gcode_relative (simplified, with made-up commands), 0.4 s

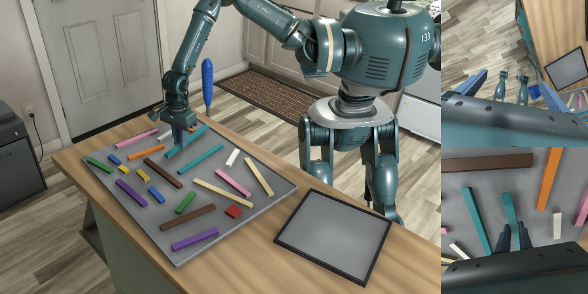R 74 -636 899, 0 0 -100, -70 -71 0, 16. L 497 79 1182, 0 0 -100, 0 -100 0, 110. Base. Camera 1068 -653 1602, -80 12 -59, 14 99 0

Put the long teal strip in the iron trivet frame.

T1 G91 G1 X44.5 Y56.8 Z20.0 A-0.4 B0.4 C12.0 S10.0
